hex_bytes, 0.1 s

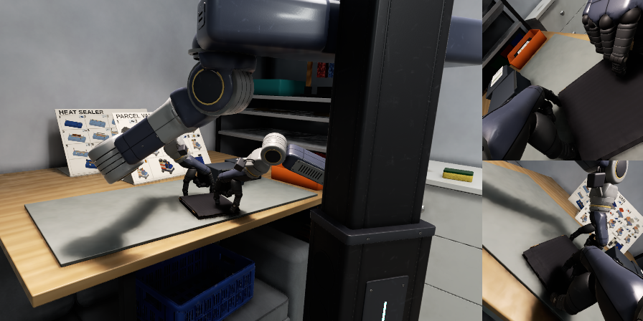R -32 327 934, -13 99 9, -78 -16 60, 26, tips 15 20 124, 14 79 126, 6 44 74, -10 40 66, -22 39 60. L -128 339 1066, -1 100 0, -89 -1 -46, 50, tips 15 -3 124, 15 -91 125, 6 -43 74, -10 -40 66, -21 -39 59. Base. Camera 363, 1 20 98, 100 -4 0

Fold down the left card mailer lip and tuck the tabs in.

7FF7FF80C77E807800C018008008008057E18008008008008008008008008008008047FF7FD8008008007A6800800800800800800800800800800800800800800800800800800
